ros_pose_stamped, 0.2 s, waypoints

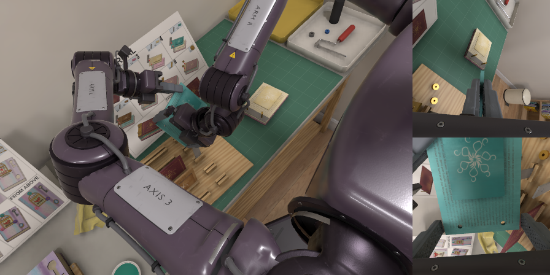R 502 46 210, 72 20 -67, -64 -18 -74, 110. L 572 -50 241, -37 -70 -61, -71 -21 67, 4. Base. Camera 118 250 831, 41 -33 -85, -77 -63 -13
right_pose: {position: {x: 0.5017, y: 0.0458, z: 0.2098}, orientation: {x: -0.729, y: 0.551, z: -0.246, w: 0.324}}
right_gripper: {position: 0.1100}
left_pose: {position: {x: 0.5716, y: -0.0505, z: 0.2413}, orientation: {x: 0.776, y: -0.450, z: 0.018, w: 0.442}}
left_gripper: {position: 0.0041}
base: {forward: 0.0000, left: 0.0000, turn_left: 0.000}

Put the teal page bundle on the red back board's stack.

right_pose: {position: {x: 0.5021, y: 0.0467, z: 0.2088}, orientation: {x: -0.729, y: 0.550, z: -0.245, w: 0.325}}
left_pose: {position: {x: 0.5717, y: -0.0506, z: 0.2413}, orientation: {x: 0.776, y: -0.449, z: 0.018, w: 0.442}}
left_gripper: {position: 0.0003}
